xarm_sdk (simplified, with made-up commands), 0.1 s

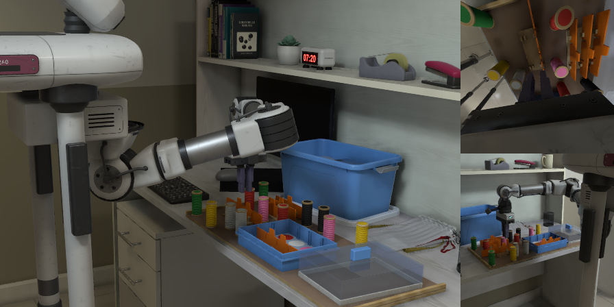R 673 177 112, 0 -1 -100, 100 0 0, 13. Base. Camera -170 -1272 579, 47 86 -22, 88 -48 1
arm.set_servo_cartesian([673.4, 176.9, 112.3, 179.8, 0.3, 90.2])
arm.set_gripper_position(97)
base.move(0.0, 0.0, 0.0)

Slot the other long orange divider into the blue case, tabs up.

arm.set_servo_cartesian([682.4, 217.3, 109.8, 179.6, 0.1, 90.2])
